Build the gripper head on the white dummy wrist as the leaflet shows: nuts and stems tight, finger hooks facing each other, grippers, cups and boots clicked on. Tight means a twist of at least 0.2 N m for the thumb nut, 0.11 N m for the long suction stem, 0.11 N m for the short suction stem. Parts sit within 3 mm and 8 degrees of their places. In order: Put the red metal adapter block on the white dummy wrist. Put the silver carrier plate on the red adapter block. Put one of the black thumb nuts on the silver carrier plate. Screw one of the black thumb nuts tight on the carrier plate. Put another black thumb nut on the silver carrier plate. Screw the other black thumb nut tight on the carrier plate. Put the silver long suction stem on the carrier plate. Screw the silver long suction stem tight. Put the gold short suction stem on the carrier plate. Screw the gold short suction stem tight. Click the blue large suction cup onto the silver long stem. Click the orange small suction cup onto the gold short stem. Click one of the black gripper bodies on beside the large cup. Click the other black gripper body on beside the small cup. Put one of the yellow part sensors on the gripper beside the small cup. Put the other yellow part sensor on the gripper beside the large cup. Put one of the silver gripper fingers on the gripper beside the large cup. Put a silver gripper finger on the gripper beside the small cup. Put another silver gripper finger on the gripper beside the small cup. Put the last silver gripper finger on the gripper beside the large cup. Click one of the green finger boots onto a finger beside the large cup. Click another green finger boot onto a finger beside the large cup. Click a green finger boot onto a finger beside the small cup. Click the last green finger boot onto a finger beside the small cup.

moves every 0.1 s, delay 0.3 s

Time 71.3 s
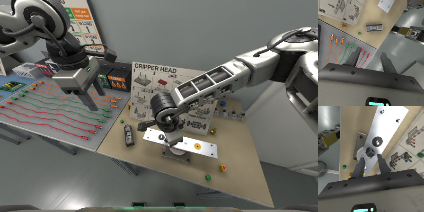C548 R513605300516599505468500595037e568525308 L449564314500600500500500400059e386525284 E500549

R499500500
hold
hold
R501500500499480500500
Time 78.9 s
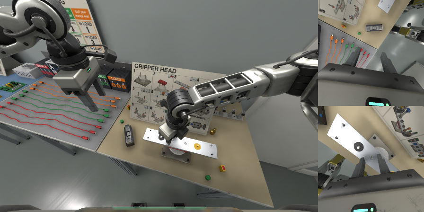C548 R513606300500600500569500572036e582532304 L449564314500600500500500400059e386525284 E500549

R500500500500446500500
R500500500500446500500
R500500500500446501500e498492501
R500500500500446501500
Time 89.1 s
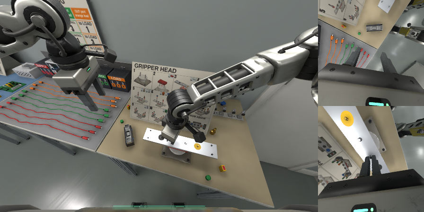C548 R513606300500600501439501421007e579521305 L449564314500600500500500400059e386525284 E500549

R499500497499555501500
R498500496499555500500
R498500497499555501500
R497500497499555501500
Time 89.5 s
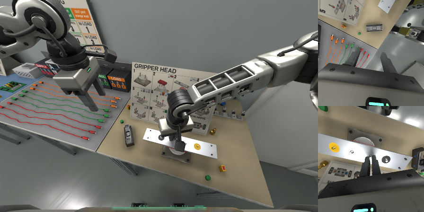C548 R513607300500600501401500489007e579524305 L449565314500600500500500400059e386525283 E500549

R497500497499555500500e500506500
R496500498499555501500 Le500501500
R496500499500555501500
R497500499500555501500
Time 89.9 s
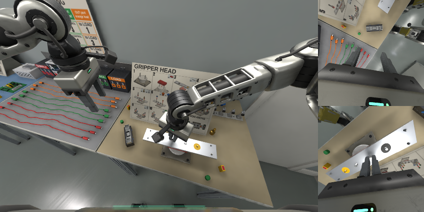C548 R514607300501600501423500564007e580526305 L449564314500600500500500400059e385525284 E500549

R497500500501555502500
R497500500500555501500
R498500500500555501500
R498500500500555501500e502505499
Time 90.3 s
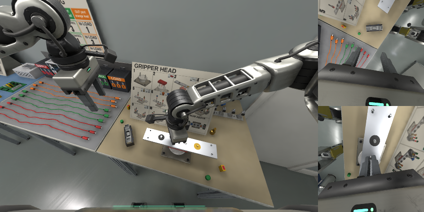C548 R513606300501600500494500600007e581528305 L449564314500600500500500400059e386525284 E500549

R499500499501555500500
R499500498500555500500
R499500498500555500500
R499500497499555501500
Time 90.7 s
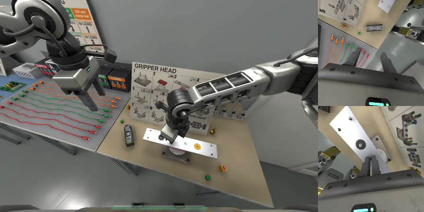C548 R513607300500600500567500574007e582531304 L449564314500600500500500400059e386525284 E500549

R498500497499555501500
R498500496499555501500e502507498
R497501497499555502500e503507498
R497501497500554502500
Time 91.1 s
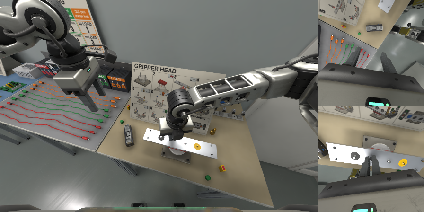C548 R513607300501600501600499502007e583534303 L449564314500600500500500400059e386525283 E500549

R496501498500554501500
R496501498499555501500
R496501499499543501500e502507499
R497501499500521502500e501502499
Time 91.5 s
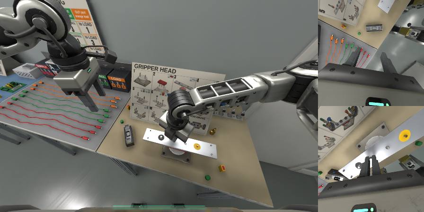C548 R514607300501600501571500429007e584538303 L449564314500600500500500400059e385525284 E500549

hold
hold
R497501500500501501500
hold
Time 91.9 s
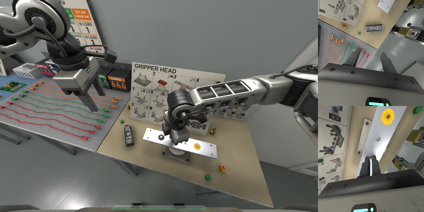C548 R514607300501600500530500405007e584540302 L449564314500600500500500400059e386525284 E500549

hold
R497501500500500501529
hold
hold
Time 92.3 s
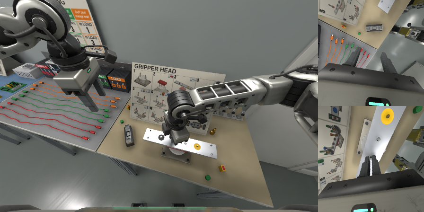C548 R513607300501600500529500404007e584540302 L449564314500600500500500400059e386525284 E500549

hold
R501500500500488500500
R500500500500467500500
R500500500500452500500
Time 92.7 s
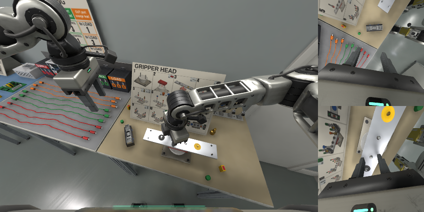C548 R513607300500600500529500404036e584541302 L449564314500600500500500400059e386525284 E500549

R500500500500447500500
R500499500500446500500e499490502
R500499500500446500500
R500500500500446500500
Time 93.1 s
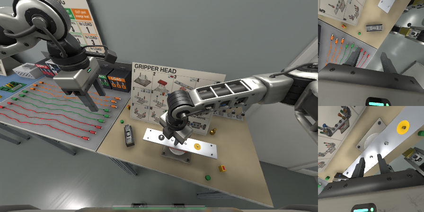C548 R513607300500600500573500432036e584539303 L449564314500600500500500400059e386525284 E500549

R500500500500446500500e497490502
R500500500500447500500
R500500500500447500500
R500500500500446500500
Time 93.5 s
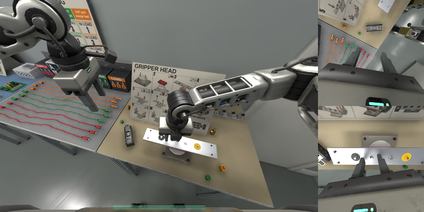C548 R513607300500600500600500506036e583536303 L449564314500600500500500400059e386525284 E500549

R500500500500446500500
R500500500500446500500e497491501
R500500500500446500500
R500500500500446500500
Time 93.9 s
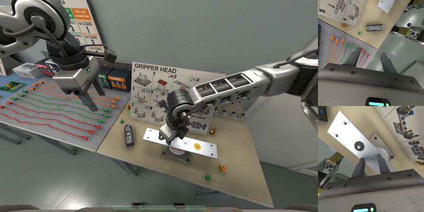C548 R513607300500600500565500576036e582532304 L449564314500600500500500400059e386525284 E500549

R500500500500447500500
R500500501500447500500
R500500500500446500500
R500500500500446500500e497490501
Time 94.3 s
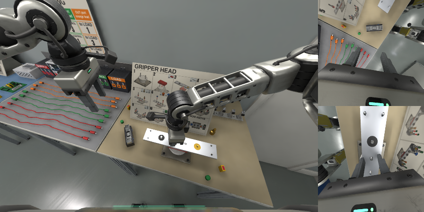C548 R513607300500600500490500599036e581530305 L449565314500600500500500400059e386525284 E500549

R500500500500446500500
R500499500500446500500
R500500500500446500500
R500500500500446500500
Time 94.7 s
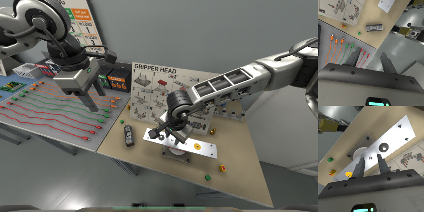C548 R513607300500600500421500562036e580526305 L449564314500600500500500400059e386525284 E500549

R500500500500446500500
R500500500500447500500e497493501
R500500500500447500500
R500500500500446500500
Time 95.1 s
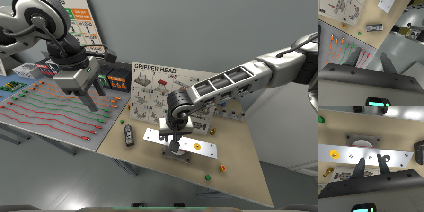C548 R513607300500600500401500485036e579524305 L449564314500600500500500400059e386525284 E500549

R500500500500446500500
R500500500500458500500
R500500500500480500500
R500500500500495500500
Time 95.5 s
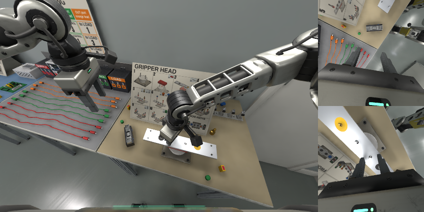C548 R513607300500600500442500418036e578522305 L449565314500600500500500400059e386525284 E500549

hold
R500500500500500500464
hold
hold
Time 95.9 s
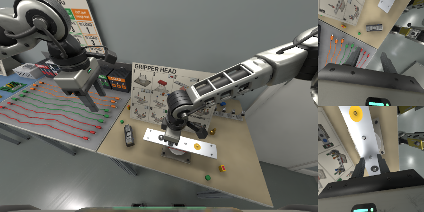C548 R513607300500600500467500405036e578522305 L449565314500600500500500400059e386525284 E500549

R500500499
R500500499500512500500
R500500499500534500500e499499500
R500500499500549500500
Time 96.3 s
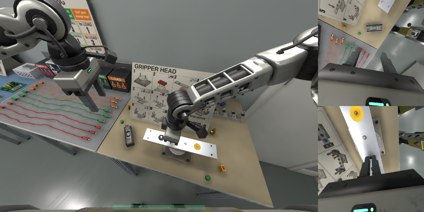C548 R513607300500600500467500405007e578521305 L449565314500600500500500400059e386525284 E500549

R500500498500554500500
R500500497499555500500
R500500497499555500500
R499500497499556500500
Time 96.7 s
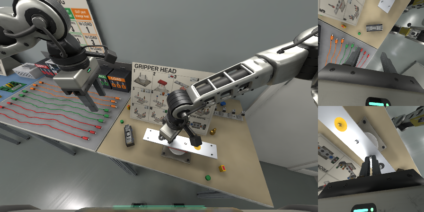C548 R513607300500600501425501434007e578521305 L449564314500600500500500400059e386525283 E500549

R498500497499555501500e502505500
R498500497499555502500
R497500497500555502500
R497500498500555501500
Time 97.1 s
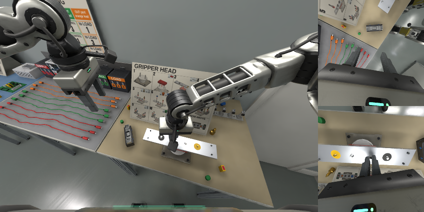C548 R514607300502600501400502509007e579524305 L449564314500600500500500400059e386525284 E500549

R497501498500555501500e500505500
R497501499500555501500
R497501499500555502500
R497501500500556501500
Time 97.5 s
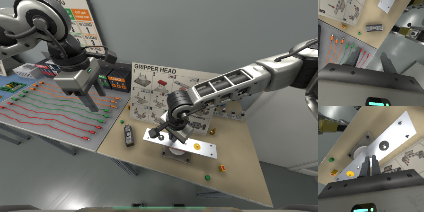C548 R514607300501600500438501578007e580527305 L449565314500600500500500400059e385525284 E500549

R498501500500555501500
R498501500500555501500e503507499
R499501499499555501500
R499501499500555501500
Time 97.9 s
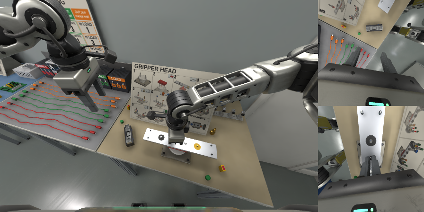C548 R513607300501600501514499599007e581529305 L449564314500600500500500400059e386525284 E500549

R499501498499556501500e502507498
R499501498499555500500
R499501497499555500500
R499501497499555501500
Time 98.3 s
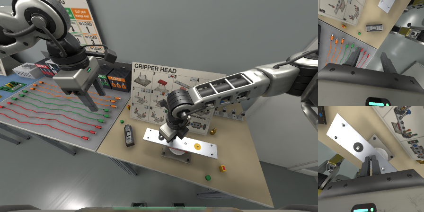C548 R513607300500600501581500558007e582532304 L449564314500600500500500400059e386525283 E500549

R498501496499555501500e502508498
R497501497499555501500
R497501497500555501500
R496501498500555501500
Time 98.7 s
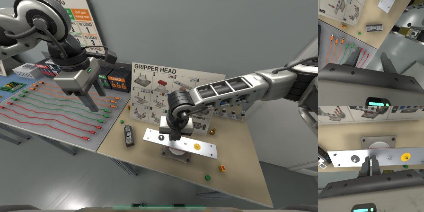C548 R514607300500600501598500482007e584536303 L449565314500600500500500400059e385525284 E500549

R496501498499555501500e500509499
R497501499500543502500
R497501499500521501500
R497501500499506501500
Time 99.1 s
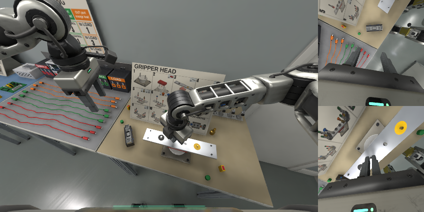C548 R514607300501600500554500416007e584539303 L449565314500600500500500400059e385525284 E500549

hold
hold
R497501500500501501529
hold
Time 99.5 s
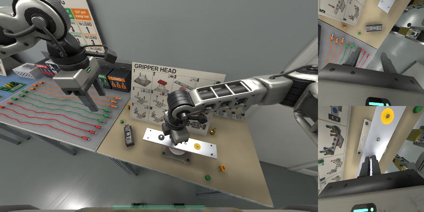C548 R514607300501600500529500404007e584540302 L449564314500600500500500400059e386525284 E500549

hold
hold
R501500500500489500500
R500500500500469500500
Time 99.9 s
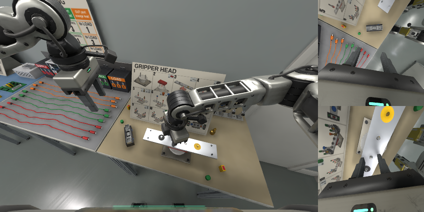C548 R513607300500600500528500404036e584541302 L449564314500600500500500400059e386525284 E500549

R500500500500455500500
R500500500500450500500
R500500500500449500500e499490502
R500500500500450500500
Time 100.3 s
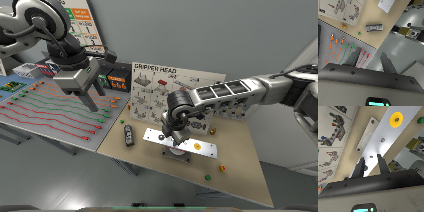C548 R513607300500600500555500417036e584540303 L449564314500600500500500400059e386525284 E500549

R500500500500450500500
R500500500500450500500
R500500500500450500500e497490502
R500500500500450500500
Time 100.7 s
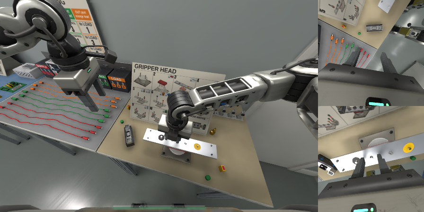C548 R513607300500600500597500477036e583537303 L449564314500600500500500400059e386525284 E500549

R500500500500450500500
R500499500500450500500
R500500500500450500500
R500500500500450500500
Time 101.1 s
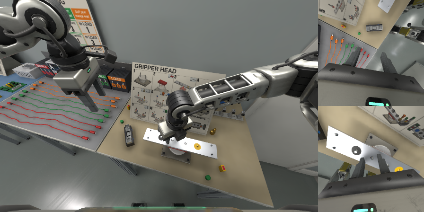C548 R513607300500600500587500550036e583533304 L449564314500600500500500400059e386525284 E500549

R500500500500450500500e496491502
R500500500500450500500
R500500500500450500500
R500500500500449500500
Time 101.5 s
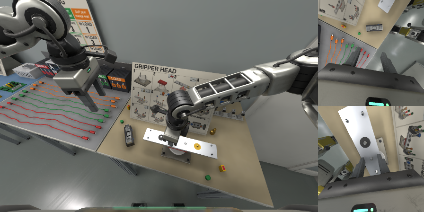C548 R513607300500600500529500596036e582531304 L449564314500600500500500400059e386525284 E500549

R500500500500449500500
R500500500500450500500
R500500500500462500500
R500500500500481500500
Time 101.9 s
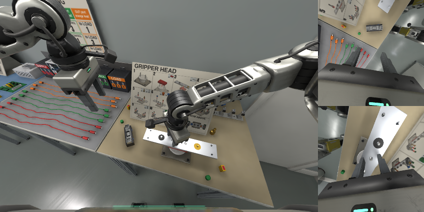C548 R513607300500600500455500589036e581528305 L449564314500600500500500400059e386525284 E500549

hold
hold
R500500500500501500464
hold
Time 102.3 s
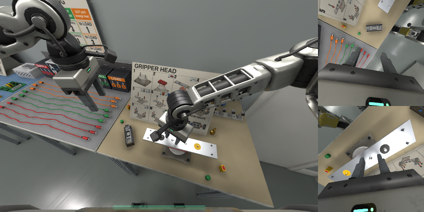C548 R513607300500600500421500561036e580527305 L449564314500600500500500400059e386525284 E500549

hold
hold
R499500501500500500500
hold
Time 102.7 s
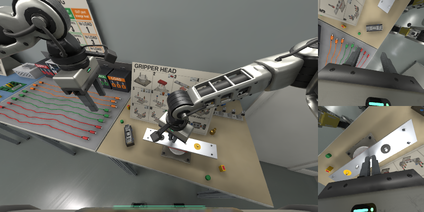C548 R513607300500600500421500561007e580527305 L449564314500600500500500400059e386525284 E500549

R499500501500512500500e498498501
R499500501500533500500
R498500501500549500500
R499500501501554500500
R499500501501554501500e501505498
R499500501500554501500
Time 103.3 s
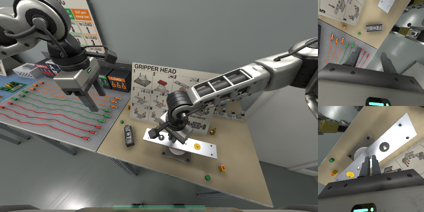C548 R513608300501600500436501577007e580527305 L449565314500600500500500400059e386525284 E500549

R500500500500554500500
R500500500500555500500
R500500499500555500500
R500500498499554500500e503506499
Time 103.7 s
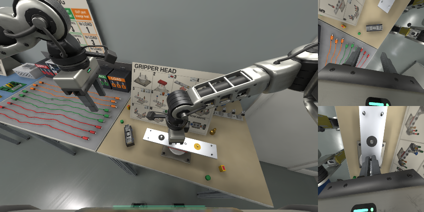C548 R513607300500600500511500599007e581529305 L449564314500600500500500400059e386525284 E500549

R500500498500554500500
R499500497499554501500
R499500497499554500500e501507499
R498500496499554501500
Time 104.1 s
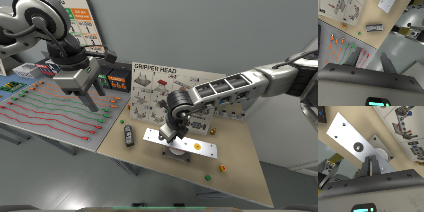C548 R513607300500600501579499561007e582532304 L449564314500600500500500400059e386525283 E500549

R498501497499542501500
R497501497499521501500
hold
hold
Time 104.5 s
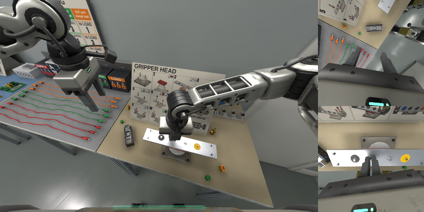C548 R514607300501600501599500485007e583536303 L449564314500600500500500400059e386525284 E500549

R496501497499507501500
R496501497499514501500
R496501497500511501500
hold
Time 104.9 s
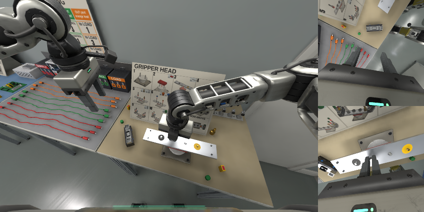C548 R514607300501600500594500467007e584537303 L449564314500600500500500400059e385525284 E500549

hold
R496501498499507501500
R496501498499513502500
R496501498499510502500
